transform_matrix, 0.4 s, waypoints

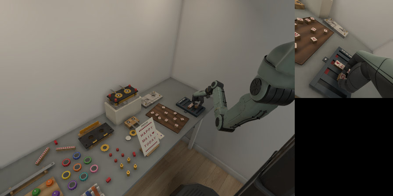R 523 -349 57, -11 -1 -99, 99 10 -11, 8, tips 20 37 148, 21 75 150, 8 54 75, -14 52 68. Base. Camera 3 678 931, 59 -52 -62, -62 -78 5
matrix: -0.097 0.990 -0.106 0.523 0.995 0.096 -0.015 -0.349 -0.004 -0.107 -0.994 0.057; gripper: 0.008; thumb: 0.020 0.037 0.148; index: 0.021 0.075 0.150; middle: 0.008 0.054 0.075; ring: -0.014 0.052 0.068
base: 0.000 0.000 0.000

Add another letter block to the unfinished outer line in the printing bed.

matrix: -0.092 0.990 -0.104 0.525 0.996 0.090 -0.023 -0.348 -0.013 -0.106 -0.994 0.049; gripper: 0.000; thumb: 0.021 0.049 0.145; index: 0.022 0.062 0.147
